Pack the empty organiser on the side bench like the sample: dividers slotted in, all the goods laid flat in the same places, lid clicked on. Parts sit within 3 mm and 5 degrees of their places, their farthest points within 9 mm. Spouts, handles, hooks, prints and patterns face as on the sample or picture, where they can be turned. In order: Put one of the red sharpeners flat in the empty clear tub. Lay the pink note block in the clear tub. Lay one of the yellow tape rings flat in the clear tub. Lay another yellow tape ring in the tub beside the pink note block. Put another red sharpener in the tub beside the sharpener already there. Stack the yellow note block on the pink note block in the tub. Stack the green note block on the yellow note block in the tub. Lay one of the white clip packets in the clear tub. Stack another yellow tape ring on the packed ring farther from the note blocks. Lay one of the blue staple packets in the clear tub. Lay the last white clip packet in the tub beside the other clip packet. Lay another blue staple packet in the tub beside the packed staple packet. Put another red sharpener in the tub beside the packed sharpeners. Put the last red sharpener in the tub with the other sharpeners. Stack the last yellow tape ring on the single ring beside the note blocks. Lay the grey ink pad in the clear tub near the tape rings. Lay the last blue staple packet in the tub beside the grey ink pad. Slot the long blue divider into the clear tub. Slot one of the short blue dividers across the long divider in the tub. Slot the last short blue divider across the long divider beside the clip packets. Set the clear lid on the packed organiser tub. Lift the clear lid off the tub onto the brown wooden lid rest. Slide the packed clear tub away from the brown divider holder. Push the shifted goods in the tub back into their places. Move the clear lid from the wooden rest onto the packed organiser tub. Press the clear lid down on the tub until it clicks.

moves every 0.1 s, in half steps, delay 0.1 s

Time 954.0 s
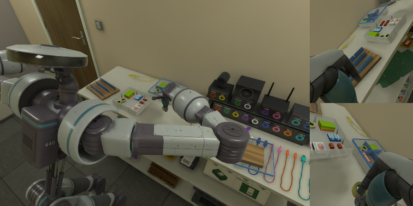C541 R506714485500600500492500600000t521546653i524570655m509554587e562642359 L328696541500600500410500456044t521487653i521398655m509445593e241606446

R383502567499482502500e488512626
R385498567501484502500e481510624
R385498567502484501500e472512625
R385498567502482501500e463512627
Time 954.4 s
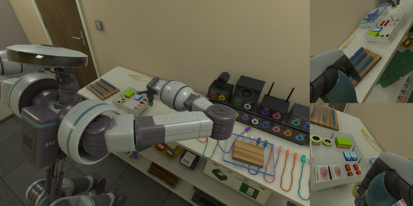C541 R481714500500600499480501598000t521546653i524570655m509554587e560644387 L328696541500600500410500456044t521487653i521398655m509445593e241607446

R385500567500482500500e458510623
R385500567500484500500e450508621
R383500567502484501500e443508616
R386502565502484501500e437510610
